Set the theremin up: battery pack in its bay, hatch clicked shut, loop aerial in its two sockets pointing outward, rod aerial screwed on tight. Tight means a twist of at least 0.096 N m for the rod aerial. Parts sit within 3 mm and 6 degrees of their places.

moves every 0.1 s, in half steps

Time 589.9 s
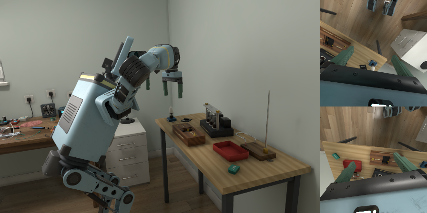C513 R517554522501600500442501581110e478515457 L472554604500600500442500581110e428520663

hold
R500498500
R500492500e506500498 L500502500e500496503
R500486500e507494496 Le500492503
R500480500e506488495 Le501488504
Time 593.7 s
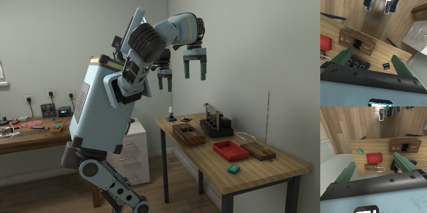C513 R542529482501600500456501590110e494492423 L511554570500600500456499590110e477504639

B519462473
L500500500 B519462473
B518463474
B518465475
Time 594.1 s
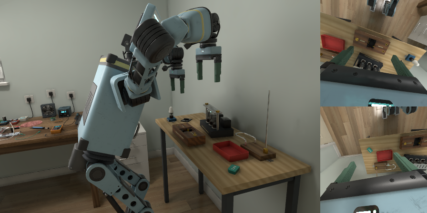C513 R551529461500600500464500593110e499492406 L528554552500600500464499593110e500504622

B517467476
B515469478
B514471480
B513475482
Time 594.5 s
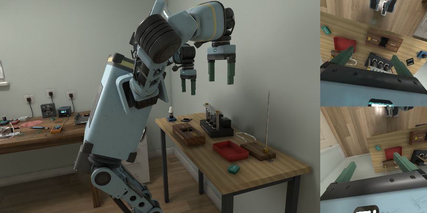C513 R558529442500600500470500595110e503492392 L541554535500600501470499596110e517505608

B511478484
B509482487
B508485490
B506489492
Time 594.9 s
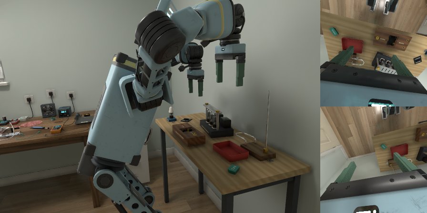C513 R562529431500600500474500597110e504492383 L548554524500600501474499597110e528504598

B503494495
hold
hold
hold
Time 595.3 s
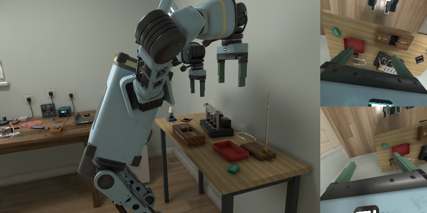C513 R562529429500600500475500597110e504492382 L550554523500600500475499597110e530504596

hold
hold
hold
hold
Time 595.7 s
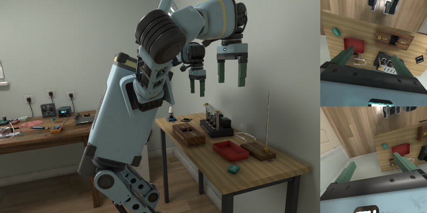C513 R562529429500600500475501597110e504491382 L550554523500600500475499597110e530504596

R498504501500496500460 L499502506500498500460
R494526499500476500460 L502514527500486500460
R492552499500454500460 L502526553500472500460
R486576499500432500460 L504538580500458500460
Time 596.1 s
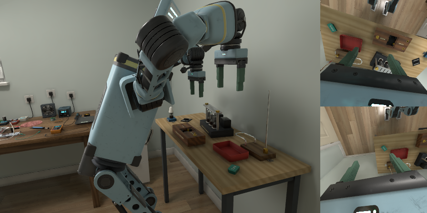C513 R561534429501600500458501591082e505497379 L550557528500600501465499594077e528506602

R482590500500416500500 L503548598500448500460
R482596500500410500500 L501552605500444500469e456522591
R480594498500412500500e520606471 L503550604500446500500e451520582
R483580498500426500500e512590480 L502542587500454500500e455520565
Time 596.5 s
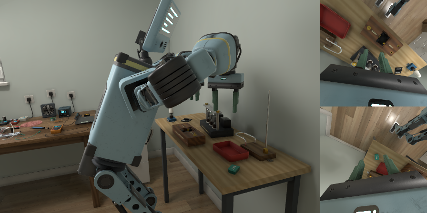C513 R557555429501600500412501547056e511520370 L550568551500600500431500572032e519511621

R487560500498442501500e502550490 L501532567500464500500
R490552500498450501500e481498495 L503528557502470499500
R487560497500446500500e463466499 L504532564500466500500
R483578496500430500500 L502542584500456500500
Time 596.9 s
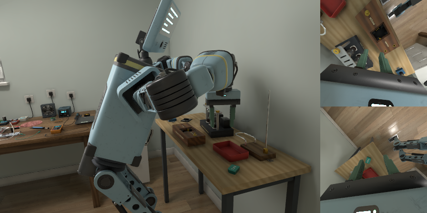C513 R555568428500600500400500506056e507523369 L550575565500600500414500551032e511515631

R482592497500414500500 L502550602500448500500
R480598498500408500500 L503554607501444502500
R482596500500408500500 L504552606500442500500e439532548
R487594500501408502500 L503554607502442499500e439528542
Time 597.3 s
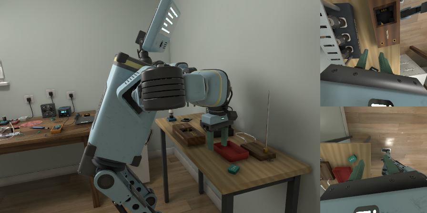C513 R551589428500600499418500443056e504521368 L550587587500600499401500512032e497523643

R499584511501410502500 L503554607502444499500e441530536
R524566532502408499500 L504554606500444500500
R548550551500408497500 L505554607500444500500
R560542557499410498500 L504554606500444500500
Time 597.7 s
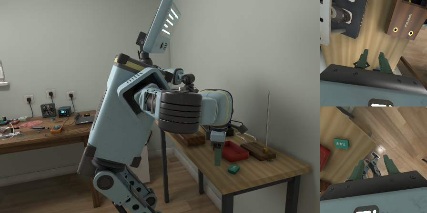C513 R555604434500600500473500404056e515538369 L550598610500600499405500470032e485530649

R561544558500408500500e578630542 L503558607501444502500e465522514
R560542560500408500500e570600551 L503556604502444499500e472516510
R558542558500410500500 L503556604502446499500
R556546558500412500500 L502560600500448500500
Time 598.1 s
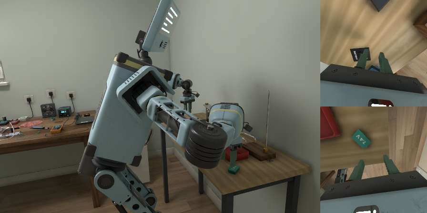C513 R568614447499600500540500408056e531563380 L550611633500600500426499433032e478535652

R553542552502422499500 L503552588502456499500
R543536542502446499500 L502540568502468499500
R529526528502468499500 L501526546502482499500
R513512513 L501510520500492500500
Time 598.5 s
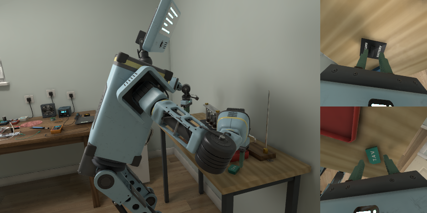C513 R578621457499600500575500434056e539572390 L550620649500600500445500416032e478539652

L501500504500498500500
hold
R500500500
R500506500 L498506501
